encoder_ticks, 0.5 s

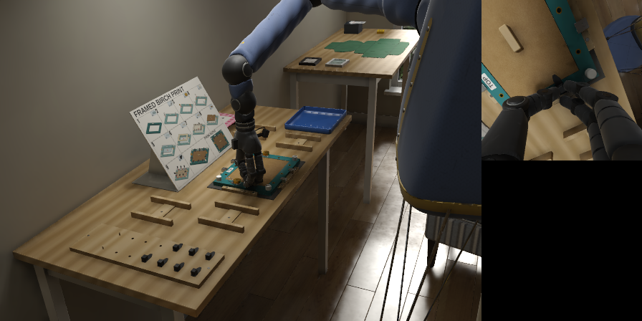R joints 94 51 -120 119 -65 -10 19, 605 -307 42, -1 0 -100, -71 70 1, 1, tips 0 -14 176, 15 13 178, -15 7 176. Torso joints 822. Base. Camera 228 1042 773, 26 -87 -43, -96 -26 -6
3121,2634,682,3397,1305,1938,2261,1,0,-14,176,15,13,178,-15,7,176,822,0,0,2048

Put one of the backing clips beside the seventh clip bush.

3118,2633,682,3396,1307,1936,2260,0,0,-13,175,15,9,177,-15,7,176,822,0,0,2048
